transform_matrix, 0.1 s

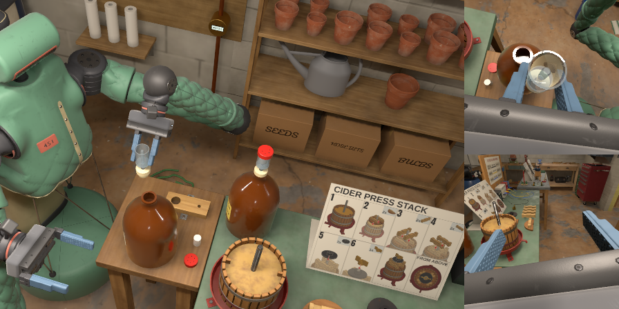R 621 -379 401, 96 28 -8, 30 -92 24, 110. L 536 -44 360, 18 -65 -74, -96 -27 1, 37. Camera 1038 -637 1294, -25 60 -76, 86 49 11
right matrix: 0.008 0.296 0.955 0.621 0.257 -0.924 0.284 -0.379 0.966 0.243 -0.084 0.401; gripper: 0.110
left matrix: 0.205 -0.962 0.182 0.536 -0.706 -0.274 -0.653 -0.044 0.678 0.006 -0.735 0.360; gripper: 0.037

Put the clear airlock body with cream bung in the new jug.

right matrix: 0.007 0.296 0.955 0.621 0.258 -0.923 0.284 -0.379 0.966 0.244 -0.083 0.401
left matrix: 0.216 -0.957 0.193 0.539 -0.702 -0.289 -0.651 -0.045 0.679 0.005 -0.734 0.366; gripper: 0.000
